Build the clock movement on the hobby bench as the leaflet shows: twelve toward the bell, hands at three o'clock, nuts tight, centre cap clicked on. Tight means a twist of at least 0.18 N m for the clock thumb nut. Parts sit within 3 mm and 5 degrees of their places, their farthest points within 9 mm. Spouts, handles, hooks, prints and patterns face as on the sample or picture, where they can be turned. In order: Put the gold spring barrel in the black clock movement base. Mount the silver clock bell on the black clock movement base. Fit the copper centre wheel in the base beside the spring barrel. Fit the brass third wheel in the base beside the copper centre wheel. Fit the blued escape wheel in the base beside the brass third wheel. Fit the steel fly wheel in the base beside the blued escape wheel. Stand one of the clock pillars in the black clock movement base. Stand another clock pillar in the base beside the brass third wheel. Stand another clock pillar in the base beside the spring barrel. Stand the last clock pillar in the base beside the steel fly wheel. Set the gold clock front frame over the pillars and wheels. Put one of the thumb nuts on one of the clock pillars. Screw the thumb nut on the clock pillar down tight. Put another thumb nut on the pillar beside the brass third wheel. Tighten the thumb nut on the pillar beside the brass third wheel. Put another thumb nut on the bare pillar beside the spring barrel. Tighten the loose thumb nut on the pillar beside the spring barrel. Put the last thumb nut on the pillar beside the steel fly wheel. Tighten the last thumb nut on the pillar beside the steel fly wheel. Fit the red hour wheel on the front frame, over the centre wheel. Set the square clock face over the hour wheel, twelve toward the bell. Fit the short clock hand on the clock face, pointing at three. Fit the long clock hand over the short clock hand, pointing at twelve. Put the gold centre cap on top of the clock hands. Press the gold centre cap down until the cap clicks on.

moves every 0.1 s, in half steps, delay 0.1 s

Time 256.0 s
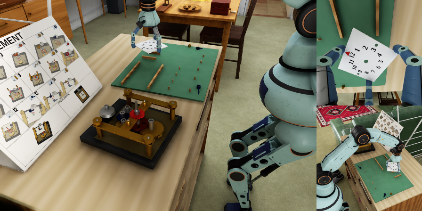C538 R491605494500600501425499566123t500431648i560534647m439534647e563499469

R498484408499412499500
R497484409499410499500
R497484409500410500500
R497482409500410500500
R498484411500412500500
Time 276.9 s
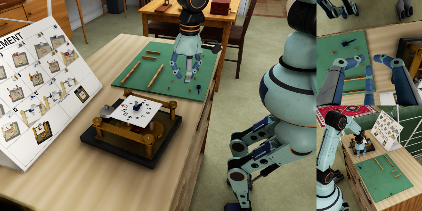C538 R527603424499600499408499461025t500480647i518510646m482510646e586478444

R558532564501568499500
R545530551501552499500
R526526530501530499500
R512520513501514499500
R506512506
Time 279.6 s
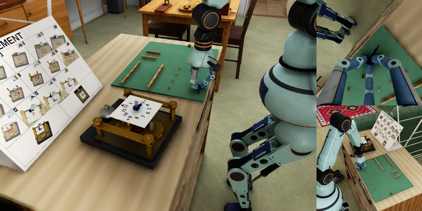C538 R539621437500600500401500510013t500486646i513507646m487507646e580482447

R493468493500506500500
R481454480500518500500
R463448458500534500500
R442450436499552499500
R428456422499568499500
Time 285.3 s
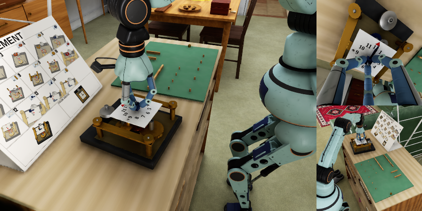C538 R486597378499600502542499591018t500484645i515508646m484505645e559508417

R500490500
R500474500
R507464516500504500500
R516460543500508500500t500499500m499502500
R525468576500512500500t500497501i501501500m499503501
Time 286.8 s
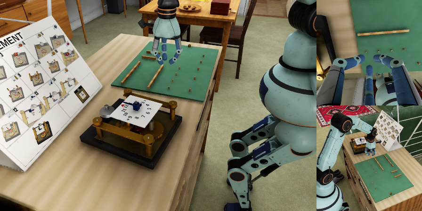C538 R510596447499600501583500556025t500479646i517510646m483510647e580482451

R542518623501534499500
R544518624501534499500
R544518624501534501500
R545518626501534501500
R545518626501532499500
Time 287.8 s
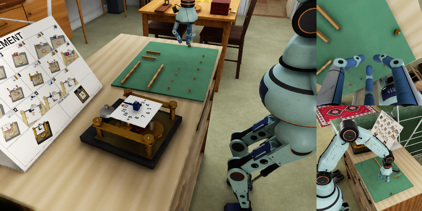C538 R534606514500600499600500500025t500479646i517510646m483510647e584484476

R537520606503518500500
R526520577501512501500
R514520547
R507516521501502499500
R503512509
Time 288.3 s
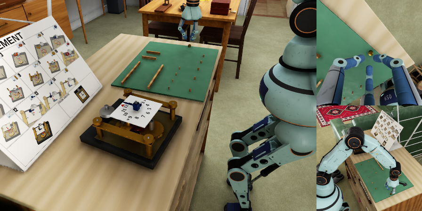C538 R541611532500600499600500490025t500479646i517510646m483510647e584489486

hold
hold
R500500500
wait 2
R500512500t500501500m501499500
R500524500500502500500
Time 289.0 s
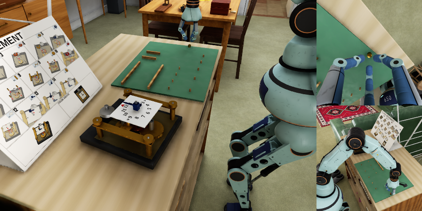C538 R541613533500600500600500490024t500480646i517510646m483510647e583490487

R500534500
R501536501501502499500
R501530501
R501520499
R499510499
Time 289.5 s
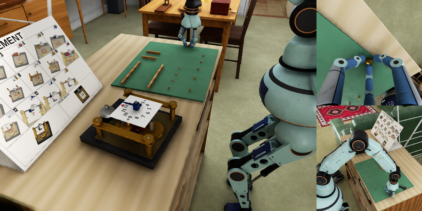C538 R541621533501600501599499489023t500480646i517510646m484509647e580494490

hold
Rm499500500
hold
Rt500504500i496498500m503498500
hold
Rt500504500i496498500
Rt500504500i499500500m503498500
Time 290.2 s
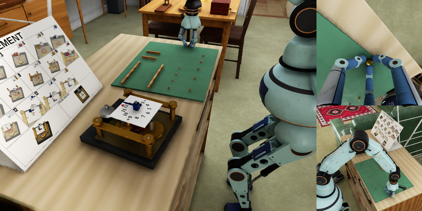C538 R541621533501600501599500489018t500484646i515509647m486508646e580494490

Rt500501500i498499499m500499500
Rt500502499i494497497m504497498
R501500499t500503498i492495496m505497497
R501490499
R499474496i493496497
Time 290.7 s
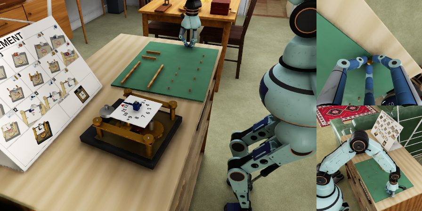C538 R541621533501600501599499489012t500487645i514507646m489506645e580493490

R492460477500496500500i495498498m502499499
R484456454500492500500i496499498
R472462421500486500500
R460470394500482500500
R456474379499476499500
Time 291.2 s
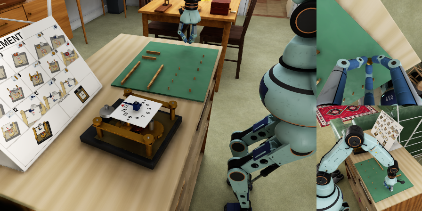C538 R537611520500600501600500497012t500487645i513508646m488506645e583486478

R456478376497474500500i496497498m504499498
R454480373497472500500t500503499m504498498
R452480374499470501500i495496498m505498498
R454480376499466501500
R455480374497466500500
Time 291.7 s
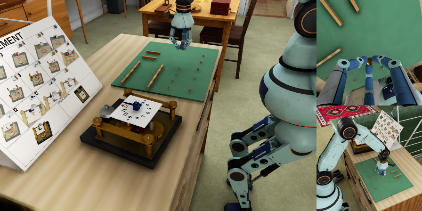C538 R524605486500600501597500523011t500487645i513507646m489506645e582481463

R455480374499466499500i494497497
R454480373497464500500
R454480373497464500500
R454480373497464500500
R455480374497464500500
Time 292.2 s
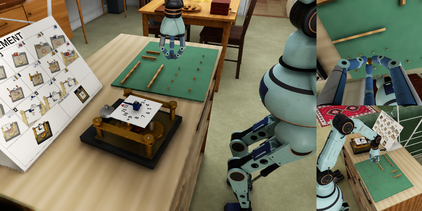C538 R512599452501600501585499553011t500487646i513507646m489506645e579482451

R454480373499464501500
R454480376499466501500
R454480376497466500500
R455480374497468500500
R455480374499470501500
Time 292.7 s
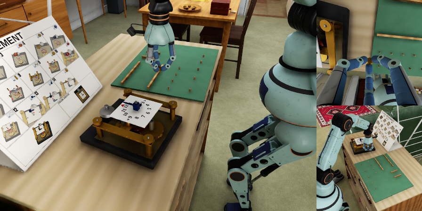C538 R500593418501600501563499578011t500487646i513507646m489506645e571489437

R455480374499472501500
R455482377497476500500
R459484387497480500500
R466490403499486501500
R478500436499492501500
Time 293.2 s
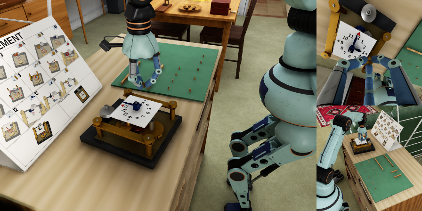C538 R489589388501600500545499589011t500487646i513507646m489506645e563500424

R488510467499494501500
R495510486i496497499m503498499
R496506493t500502499i498498499m502499499
hold
R500500500i497498498
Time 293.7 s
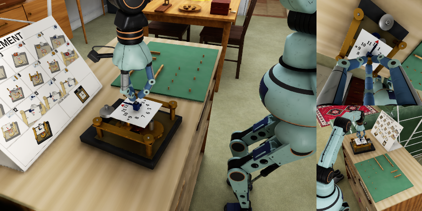C538 R485590378500600500540500592012t500487646i513507647m488506645e559507418

Rm503499499
hold
R500502500
R501506499503500500500
R503510497504500499500
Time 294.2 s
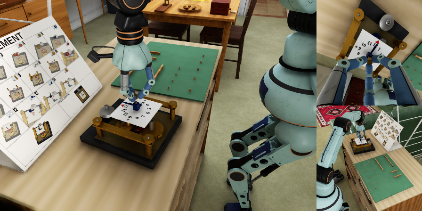C538 R485590378500600500540500591012t500487646i513507646m488506645e560507418

R503512497
R501512499
R501512501
R501510501
R500506500
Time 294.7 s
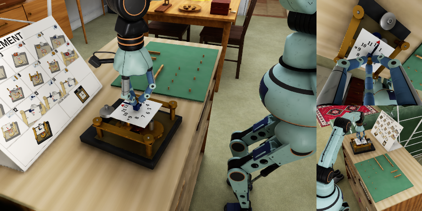C538 R486593378500600502540498592012t500487646i513507646m488506645e559508417

hold
hold
Rt500502499i498499499m502499499
Rt500501500i499500500m501500500
Rt500499500i501501500m499501500
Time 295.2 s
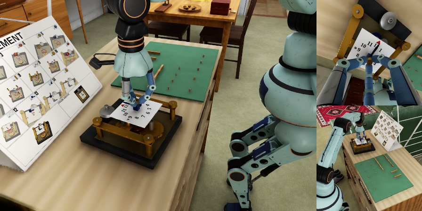C538 R486594378500600502540498591013t500486646i514508647m488506646e559508417

Rt500497500i503502500m497502500
Rt500497500
Ri502501500
Rt500498500m498502500
R500496500t500498501m498502501
R500490500i500501500
R500480500t500498501m498501501
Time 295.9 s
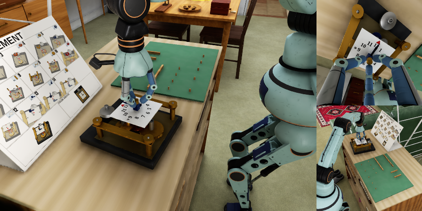C538 R486593378500600502540498591021t500482646i517509646m485509646e559508417

R500476500t500499500
R500484500
hold
hold
hold
Rt500505500i496497500m504498500
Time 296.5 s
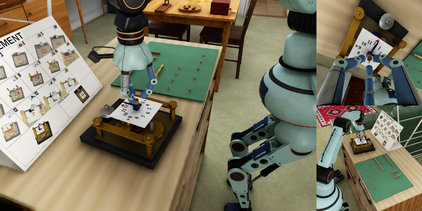C538 R486590378500600502540498591023t500481647i516510647m483509646e560507417

hold
Rt500505500i496497500m504498500
Rt500505500i495497500m504497500
Rt500505500m504498500
Rt500505500i495498500m504497500
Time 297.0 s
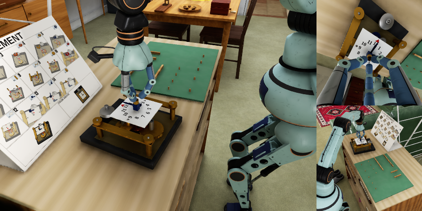C538 R486590378500600502540498591009t500488647i511506647m489506647e560507417

Rt500505500i495497500m505497500
Rt500505500i495497500m505497500
Rt500505500i495497500m505497500
Rt500503499i496498498m504498498
R500502500t500506497i493496496m507496496
R500506500t500506497
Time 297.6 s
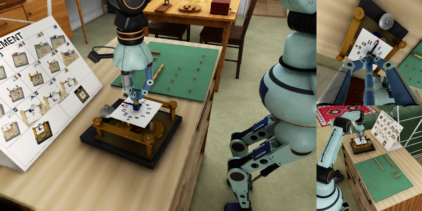C538 R486590378500600502540498591000t500493648i507504648m493504648e560507417

R500510500
R500512500
R501516499t500508497i490494495m509495495
R501520499t500508496
R501526499
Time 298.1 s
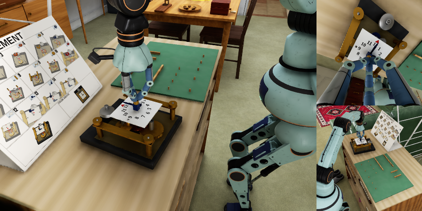C538 R486591378499600502540499591000t500494647i506504647m493504647e559507417

R501530499
R501532499
hold
R501526499
R503516497
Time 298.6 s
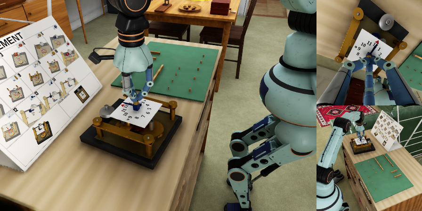C538 R486591378499600501540499591000t500494647i506504647m493504647e559507417

R503508497
R503498497
R501494499
Ri490494494
R500498500t500508496m510494494
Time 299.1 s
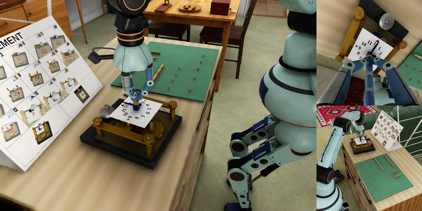C538 R486590378500600502540498592000t500494647i506504648m493504647e560507417

Rt500509496i489493493m511493494
Rt500510495i488492492m512493493
Rt500508496i490493493m510494494
Rt500499497i498498496m502499496
Rt500490499i508504499m493504499
Rt500487500i511506500m490506500
hold
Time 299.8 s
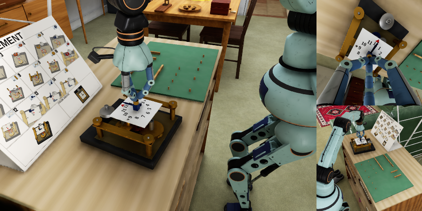C538 R486590378500600502540498591006t500488646i509505646m491505646e560507417

Ri506503500
hold
hold
R500504500
R500512500
R500516500
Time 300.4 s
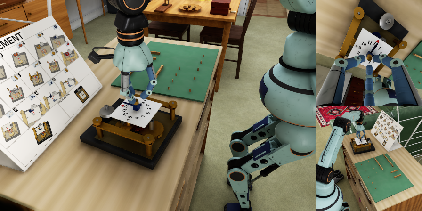C538 R486590378500600502540498591023t500480647i517509646m483510647e559507417

R500516500
R500512500
R500510500
hold
hold
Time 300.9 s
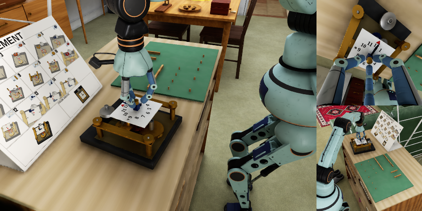C538 R486594378500600502540498591023t500480647i517509646m483510647e559508417

hold
Rt500506500i496498501m505497500
hold
Rt500506499i496498500m505497499
Ri497499499
Rt500505498i493496497m506496497
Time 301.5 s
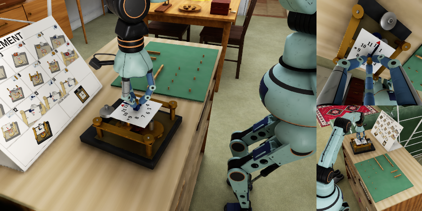C538 R486594378500600502540498591014t500486647i514508647m488507647e559508417

Ri494497497m505497497
hold
R500498500i495497497
hold
hold
Rm505497498
Rt500505498
R500496500i494496497
hold
Rm506497497
Rt500505497
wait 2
Rt500503499i497498498m503498498
Rt500500501i500499500m500499500
Rt500498500i502501500m498501500
Rt500496500i504502500m496502500
Rt500489499i509506499m491506499
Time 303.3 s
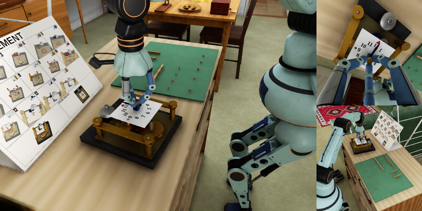C538 R486593378500600502540498591016t500485647i515508647m487507647e559508417

Rt500487500i510506500m489507500
hold
hold
Rt500499500
hold
